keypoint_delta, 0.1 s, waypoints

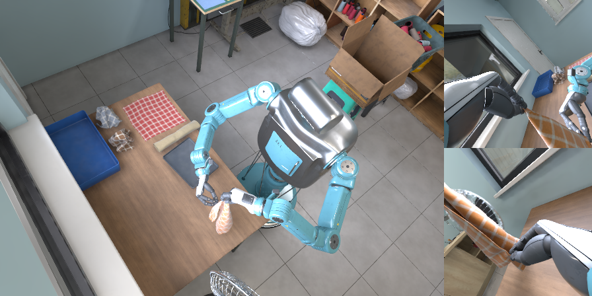R 153 1344 465, 76 26 -60, -65 20 -74, 0, tips 13 41 125, 21 46 124, 5 49 125. L 169 1132 408, -47 87 16, 82 50 -30, 0, tips 9 -40 124, 21 -42 122, 9 -52 128. Base. Camera 1505, 12 87 48, 99 -13 0

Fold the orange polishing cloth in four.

R500500500500500500500500500t505527488i497483491m500492496 L500500500503502499496497501t510474488i498511494m496515493 B500500500
